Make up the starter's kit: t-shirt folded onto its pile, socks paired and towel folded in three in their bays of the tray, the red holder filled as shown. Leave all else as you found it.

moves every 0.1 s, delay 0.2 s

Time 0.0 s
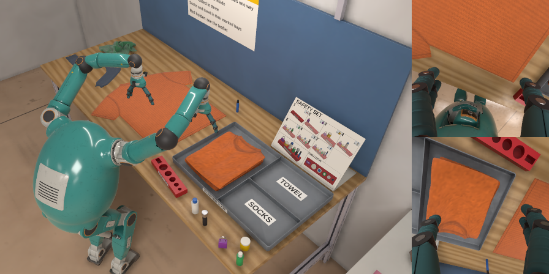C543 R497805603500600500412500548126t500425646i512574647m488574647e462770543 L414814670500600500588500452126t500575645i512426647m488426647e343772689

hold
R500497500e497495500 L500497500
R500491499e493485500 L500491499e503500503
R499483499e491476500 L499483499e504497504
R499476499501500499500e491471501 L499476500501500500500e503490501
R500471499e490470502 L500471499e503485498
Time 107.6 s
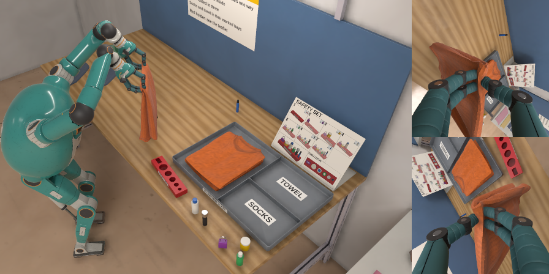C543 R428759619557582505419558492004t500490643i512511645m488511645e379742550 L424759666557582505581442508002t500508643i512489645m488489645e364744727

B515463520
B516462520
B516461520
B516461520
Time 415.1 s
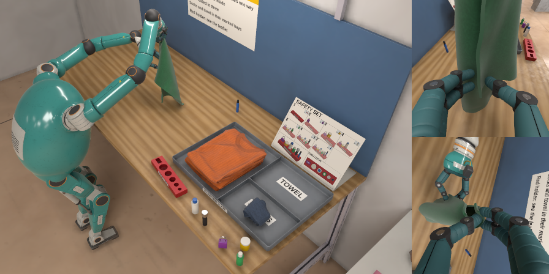C543 R443752726509579561540441570000t500494643i512506645m488506644e420752634 L436803732562550440431500428016t500516644i512483646m488484646e327791768

Lt500491497i500508498m500507498
Lt500500501i500502501m500501501
Lt500502501i500499501m500499501
Lt500496499i500503499m500503499
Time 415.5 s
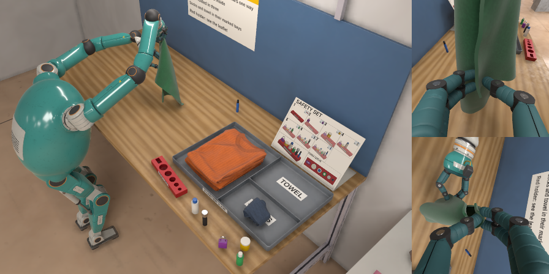C543 R443752726509579561540441570000t500494643i512506645m488506644e420752634 L436803732562550440431500428004t500510643i512488645m488489645e327791768

Lt500490496i500508497m500508497
Lt500489496i500509497m500509497
Lt500488494i500510496m500510496
Lt500484492i500513495m500513495
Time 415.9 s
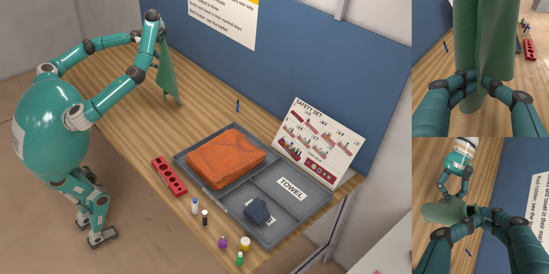C543 R443752726509579561540441570000t500494643i512506645m488506644e420752634 L436803732562550440431500428002t500509643i512490645m488490645e327791768

Lt500483491i500514494m500514494
hold
hold
hold
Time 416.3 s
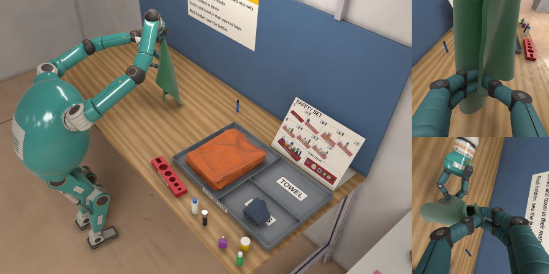C543 R443752726509579561540441570000t500494643i512506645m488506644e420752634 L436803732562550440431500428001t500508643i512491645m488490645e327791768

hold
hold
hold
hold
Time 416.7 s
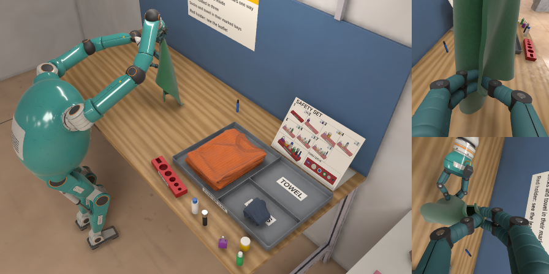C543 R443752726509579561540441570000t500494643i512506645m488506644e420752634 L436803732562550440431500428001t500508643i512491645m488490645e327791768

hold
hold
hold
hold
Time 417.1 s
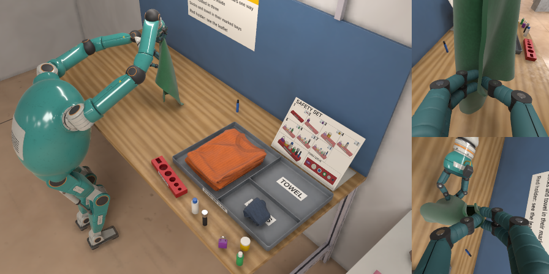C543 R443752726509579561540441570000t500494643i512506645m488506644e420752634 L436803732562550440431500428001t500508643i512491645m488490645e327791768

hold
hold
hold
hold
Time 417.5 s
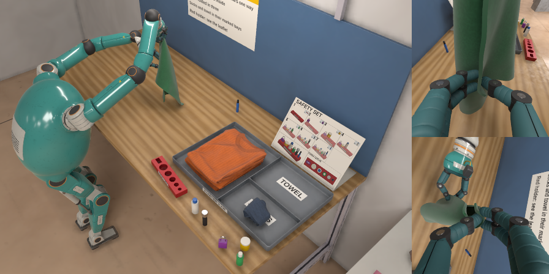C543 R443752726509579561540441570000t500494643i512506645m488506644e420752634 L436803732562550440431500428001t500508643i512491645m488490645e327791768

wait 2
R500499499500502501500 L499499500501500500500
R500499499501505503500 L498498501502500500500
R499498498501507504500 L497497501502499500500
R499498496501509506500 L496497502503499500500
R499497496501510507500 L495495502504499500500
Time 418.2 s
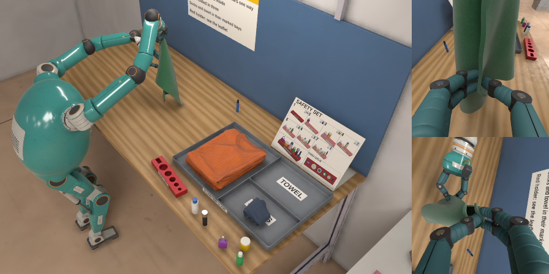C543 R443751726510579561544442568000t500494643i512506645m488506644e420752634 L436802733562551441431501428001t500508643i512491645m488490645e326790768

R500498496502511507500 L495495502504499500500
R499498497502511507500 L496495502504499500500
R500498496501511507500 L496495502504499500500
R499498496501511507500 L495494502504499500500
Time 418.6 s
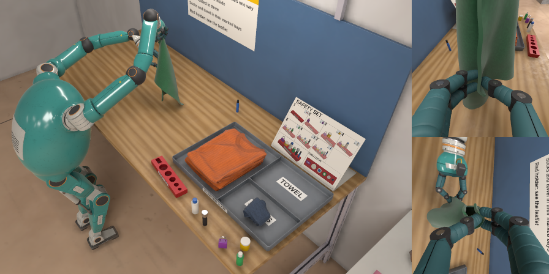C543 R443750724511578561559445559000t500494643i512506645m488506644e421752632 L434800733563554445432504427001t500508643i512491645m488490645e324788769

R499498496502511507500 L494495502504499500500
R499498497502511507500 L495495503504499501500
R500498497501511508500 L495494503504499501500
R500498496501511508500 L495494503504499500500
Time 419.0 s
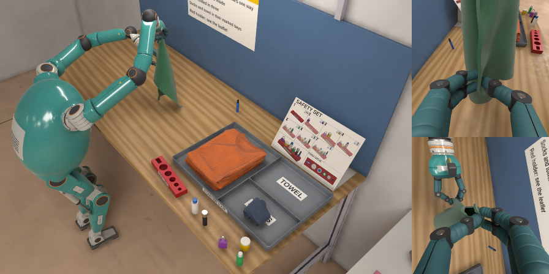C543 R443750723514578561574451546000t500494643i512506645m488507645e422751630 L432798734564557449433509426001t500508643i512491645m488490645e322785770

R499499496501511507500 L494495503503499500500
R499499496502511507500 L494494503503499500500
R499498497502511507500 L495494503504499500500
R500499497501512507500 L495494503504499501500
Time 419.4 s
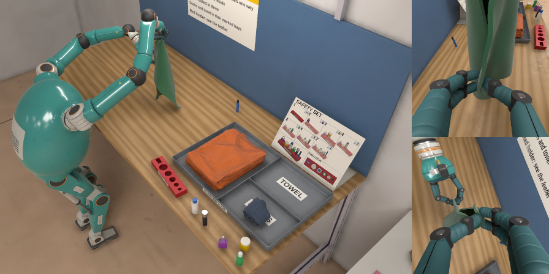C543 R442749721515578561586459531000t500494643i512506645m488507645e422751628 L430796736565560453435513425001t500508643i512491645m488490645e320782771

R499499497501511507500 L494494503504499501500
R499499497502511507500 L494494503504499500500
R499499496502511507500 L494494503504499500500
R500499496501511507500 L494494503504499500500
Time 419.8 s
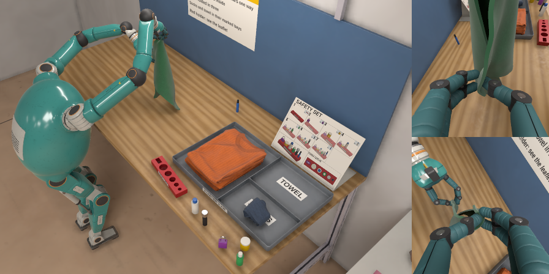C543 R442748720517578560594468515000t500494643i512506645m488507645e422750627 L427793737565563458436517425001t500508643i512491645m488490645e318778771

R499499497501511507500 L494493504504499500500
R498499498502511507500 L495493504504499500500
R499500497502511507500 L495493503504499500500e493491500
R499500496502511507500 L494494503504499501500e493491500
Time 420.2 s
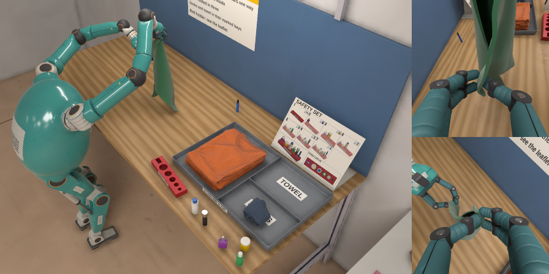C543 R442748718519579559598478497000t500494643i512506645m488507645e422750626 L425791739566566463437522425001t500508643i512491645m488490645e315776771

R499500496503511507500m500487494 L494492504504499501500e494490499
R499500497503511507500 L494494504504499500500e495493500
R499499497503511507500 L495491504504499500500
R500503497503511507500 L494495504503498501500
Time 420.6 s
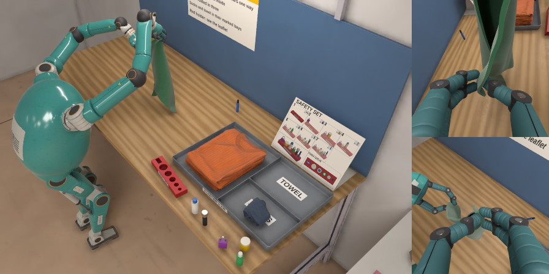C543 R441748717521578558597489480000t500494643i512506645m488507645e422749624 L422788741566568468438526426001t500508643i512491645m488490645e313772771

R499498497504511506500 L494490503504498500500
R499500497503511506500 L494492503504499500500
R499501496503511506500 L495492503504499500500
R499501496503511506500 L495492503504499500500
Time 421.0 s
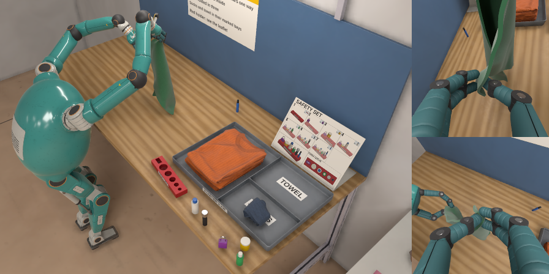C543 R441748715523577559593500463000t500494643i512506645m488508645e423750622 L420785743567570474440530426000t500508643i512491645m488490645e311769771

R499501497503511507500 L495491503504499500500
R499500497503511507500 L495491503504499500500
R499500497503512507500 L495492503503499501500
R499500497503512506500 L495491503503499501500
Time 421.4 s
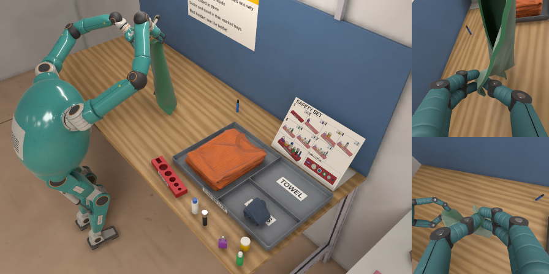C543 R441748714526577559585511448000t500494643i512506645m488508645e424750620 L417781744567571479441535427000t500508643i512491645m488490645e309766771

R499501497503511506500 L495491503504499500500
R499501497503511507500 L495491502504499500500
R499500497503510506500 L496491502504499500500
R499500498502506503500
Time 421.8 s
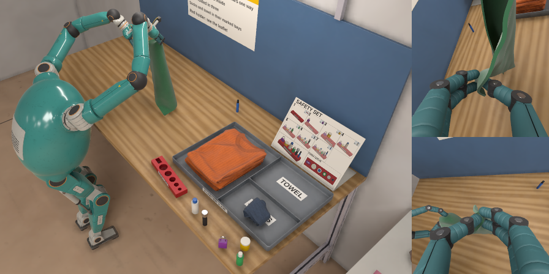C543 R440749713529576558573522435000t500494643i512506645m488508645e424749619 L415777746567573484442538428000t500508643i512491645m488490645e308764770

L499499501
R500500501
hold
hold
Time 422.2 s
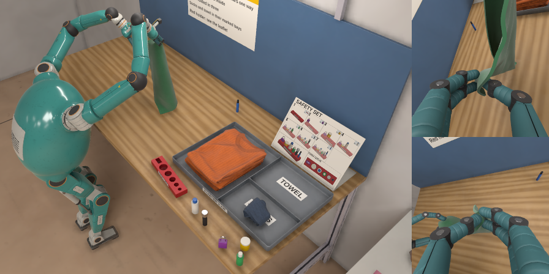C543 R440749712530576557565528429000t500494643i512506645m488508645e424749618 L414775746567573487442541429000t500508643i512491645m488490645e308762770

R499500498501505503500 L498496500502500500500
R499500497503510506500 L497492501503499500500
R499500497504511507500 L496490501504499500500
R499501497503511506500 L496490501504499501500
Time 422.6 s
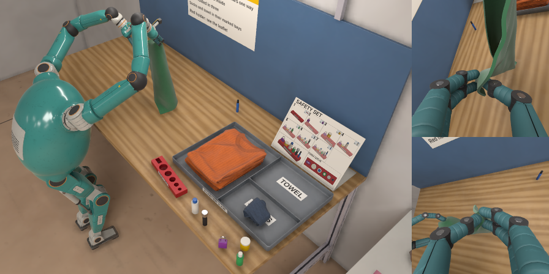C543 R440749712531576557562529427000t500494643i512506645m488508645e424749618 L414774746567573488442541429000t500508643i512491645m488490645e307762770

R499501497503511506500 L496490501504499501500
R499500497503511507500 L496491501504499500500
R499500497504511507500 L496491501504499500500
R498501497504511506500 L496490501504499500500
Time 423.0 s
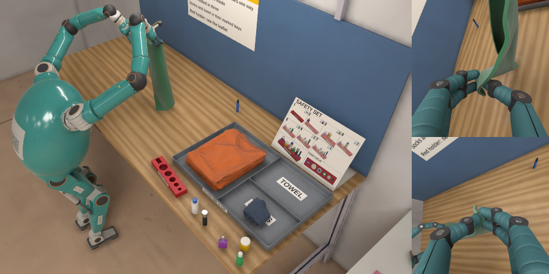C543 R440749710533576556546539420000t500494643i512506645m488508645e424749617 L412770747567574494443545431000t500508643i512491645m488490645e307759769

R498501497505511506500 L497491500504499500500
R499501497505511506500 L497491500504498500500
R499501497505510506500e500498493 L497491500504498500500
R498501497505510506500 L497491500504499501500
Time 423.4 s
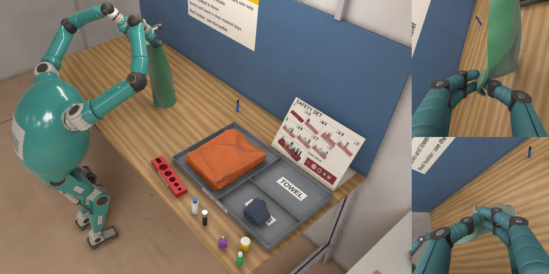C543 R439749709535576555527548417000t500494643i512505644m488508645e424749616 L410766748567574499445549433000t500508643i512491645m488490646e307756768

R498500497506511506500 L497491499504499501500
R499501497506511507500 L497491499504499500500
R499501497505510506500 L497491499504499500500
R498501497505510506500 L497491499504499500500
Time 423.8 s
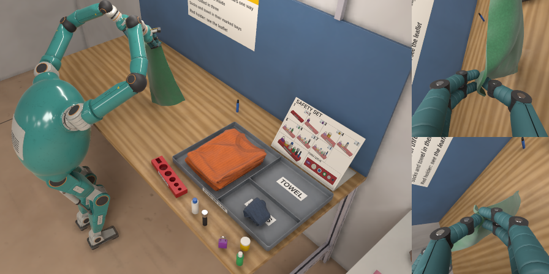C543 R439750708537574556509557418000t500494643i512505644m488508645e424748613 L409762748566575505446553435000t500508643i512491645m488490646e307753766

R498500497505511506500 L497492499503499500500
R498500497505511506500 L498493499503499500500
R498501497505510506500 L498492499504499500500
R499501497505510506500 L498492499504499501500
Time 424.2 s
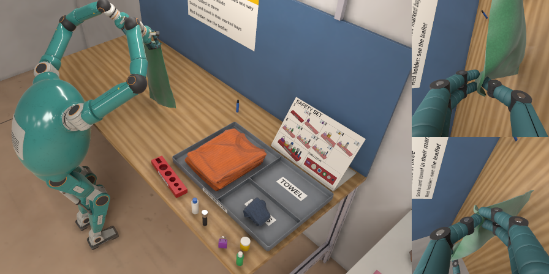C543 R438750706539573556491564423000t500494643i512505644m488508645e425748611 L407758747566574510447557437000t500508643i512491645m488490646e307751765

R499501497506511506500 L498492498504499501500
R498501497506511506500 L497493498504499500500
R498501498505510507500 L497493499504499500500
R498501498505510507500 L498493499504499500500
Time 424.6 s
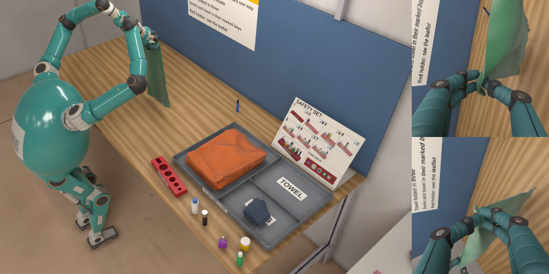C543 R438751705542572556473568432000t500494643i512505644m488508645e425749610 L407755747566574516447560440000t500508643i512491645m488490646e308749763

R498501497505511506500 L498493498504499500500
R498501497505511506500 L498493497504499500500
R498500497505510506500 L498493497504499500500e499492495
R499501497505510506500 L498494498504499500500
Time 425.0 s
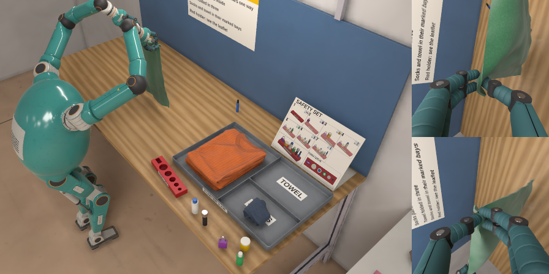C543 R437751704544571555456570444000t500494643i512505644m488508645e425749609 L405752747565573521448564443000t500508643i512491645m488490646e308747762

R499501497505510505500 L498495498503499500500
R498501498504509505500 L499495498503499501500
R498500499503507504500 L499496499503499501500
R499501499502504503500 L499497499
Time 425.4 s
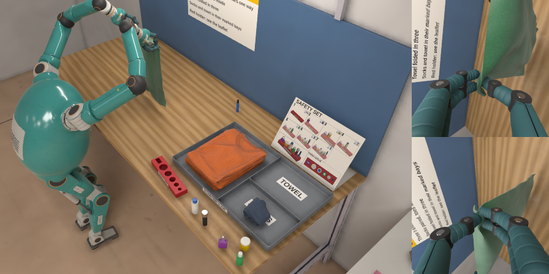C543 R436751703546571553442570458000t500494643i512505644m488508645e425748609 L405749746565571526449567445000t500507643i512491645m488490646e308744760

R500501500501502501500
R500500500
hold
hold
